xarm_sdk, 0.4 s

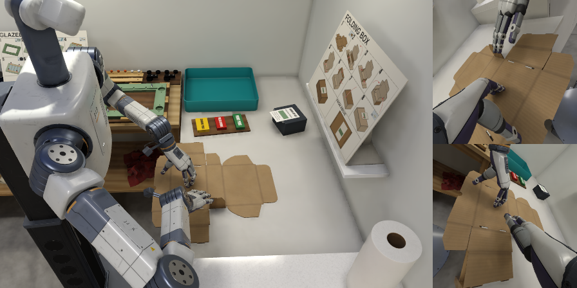R 344 -78 861, -3 -6 -100, 52 85 -7, 30, tips 56 104 75, 27 143 97, 5 154 102, -17 145 98, -40 121 87. L 313 131 827, -17 2 -98, -83 54 15, 96, tips 15 12 123, 21 -102 125, 4 -107 125, -13 -107 122, -28 -104 102. Base. Camera 328 -779 1854, 11 72 -68, 99 -15 1
right.set_servo_cartesian([344.0, -77.9, 861.2, -176.1, 0.4, 148.8])
right.set_gripper_position(264)
right.move_thumb(55.9, 103.7, 74.7)
right.move_index(26.5, 143.4, 96.6)
right.move_middle(4.6, 153.6, 101.8)
right.move_ring(-17.4, 144.7, 97.6)
right.move_little(-39.8, 121.3, 87.4)
left.set_servo_cartesian([312.9, 131.4, 827.3, 171.1, -4.4, -122.4])
left.set_gripper_position(850)
left.move_thumb(15.0, 12.2, 123.0)
left.move_index(20.7, -101.8, 125.4)
left.move_middle(4.1, -106.5, 125.1)
left.move_ring(-12.5, -106.9, 121.5)
left.move_little(-28.1, -104.4, 102.2)
base.move(0.0, 0.0, 0.0)

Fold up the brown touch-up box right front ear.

right.set_servo_cartesian([265.7, -107.4, 841.4, -183.1, 0.1, 141.7])
right.set_gripper_position(266)
right.move_thumb(56.0, 104.1, 74.8)
right.move_index(26.5, 143.0, 97.4)
right.move_middle(4.5, 153.5, 102.0)
right.move_ring(-17.4, 144.4, 97.8)
right.move_little(-40.0, 123.5, 84.1)
left.set_servo_cartesian([309.1, 133.1, 817.8, 168.4, -5.0, -122.2])
left.move_thumb(15.0, 12.0, 123.1)
left.move_index(21.1, -105.7, 124.2)
left.move_middle(4.5, -106.5, 126.7)
base.move(-0.1, -0.3, 0.0)
